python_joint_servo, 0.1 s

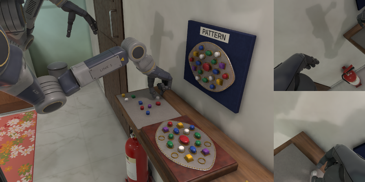R joints -64 48 58 80 -37 -69 -6, 557 33 26, 0 0 -100, 98 17 0, 10, tips 15 29 125, 15 64 125, 6 44 75, -10 40 66, -21 39 60. L joints -89 -66 137 129 80 -107 21, 334 341 232, 0 0 -100, -100 0 0, 96, tips 15 12 123, 21 -106 124, 4 -106 125, -13 -107 122, -28 -104 102. Torso joints 568. Base. Camera 227 -611 424, 31 83 -47, 93 -37 -4
right.servo_j([-1.123, 0.841, 1.006, 1.404, -0.649, -1.209, -0.105])
right.gripper.move(0.010)
right.move_thumb(0.015, 0.029, 0.125)
right.move_index(0.015, 0.064, 0.125)
right.move_middle(0.006, 0.044, 0.075)
right.move_ring(-0.010, 0.040, 0.066)
right.move_little(-0.021, 0.039, 0.060)
left.servo_j([-1.554, -1.158, 2.391, 2.256, 1.400, -1.868, 0.366])
left.gripper.move(0.096)
left.move_thumb(0.015, 0.012, 0.123)
left.move_index(0.021, -0.106, 0.124)
left.move_middle(0.004, -0.106, 0.125)
left.move_ring(-0.013, -0.107, 0.122)
left.move_little(-0.028, -0.104, 0.102)
torso.move(0.568)
base.move(0.000, 0.000, 0.000)

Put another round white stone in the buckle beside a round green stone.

right.servo_j([-1.125, 0.823, 1.011, 1.393, -0.639, -1.189, -0.096])
right.move_thumb(0.015, 0.030, 0.125)
right.move_index(0.015, 0.065, 0.126)
right.move_middle(0.006, 0.043, 0.074)
